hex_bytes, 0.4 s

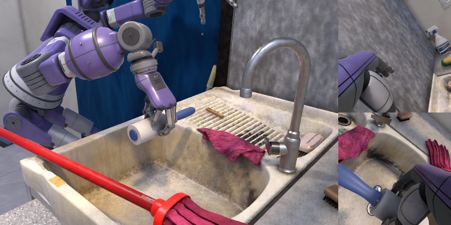R -28 347 720, -17 97 17, 70 24 -67, 46, tips 15 13 124, 23 74 125, 6 74 125, -10 43 56. L 168 114 1105, 46 88 -10, -86 47 20, 96, tips 15 12 123, 21 -106 124, 4 -106 125, -13 -107 122. Camera 1229, 0 40 92, 100 -1 0

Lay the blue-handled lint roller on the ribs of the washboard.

CA07B87F779280E7FFAB4800800800800800800800800800800800800800800800800800800000800800800800800800800800800800800800
